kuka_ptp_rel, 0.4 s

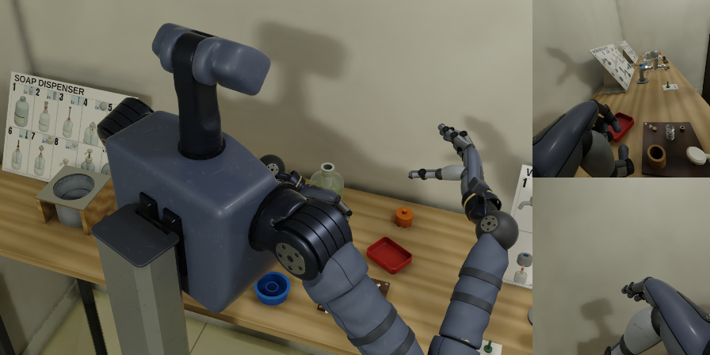R joints 2 45 14 120 118 -47 15, 456 -214 1345, 2 98 -18, 92 5 40, 96, tips 15 -12 123, 21 106 124, 4 106 125, -13 107 122, -28 104 102. L joints 19 29 -43 95 70 -41 -13, 471 11 973, -12 -50 -86, -73 63 -27, 11, tips 17 -28 106, 18 -64 107, 7 -44 74, -10 -40 66, -21 -39 60. Torso joints 896. Base. Camera -577 -716 2201, 57 52 -64, 67 -74 -1

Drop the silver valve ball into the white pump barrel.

L: PTP_REL {A1 7.41, A2 -7.31, A3 -8.23, A4 -6.87, A5 -6.48, A6 -5.29, A7 -6.13}
L: GRIP(10.7)
L: SET_thumb({thumb_x 0.0, thumb_y 0.8, thumb_z 1.0})
L: SET_index({index_x 0.1, index_y -3.4, index_z 1.6})
L: SET_middle({middle_x -0.5, middle_y -0.1, middle_z 1.7})
L: SET_ring({ring_x 0.0, ring_y 0.1, ring_z 2.2})
L: SET_little({little_x -1.1, little_y 0.0, little_z 1.0})
